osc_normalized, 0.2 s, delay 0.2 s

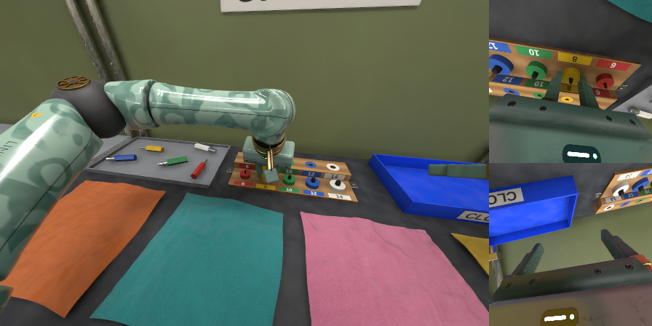R 645 -274 130, 74 34 -58, -37 93 8, 110. L 641 91 25, 34 2 -94, -8 100 0, 31. Base. Head 20 36. Camera 286 30 317, 76 28 -58, 34 -94 0

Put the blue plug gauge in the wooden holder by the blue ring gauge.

[0.000, 0.000, 0.000, 0.000, 0.000, 0.000, -1.00, 0.000, 0.000, 0.000, 0.000, 0.000, 0.000, 0.16, 0.000, 0.000, 0.000, 0.000, 0.000]
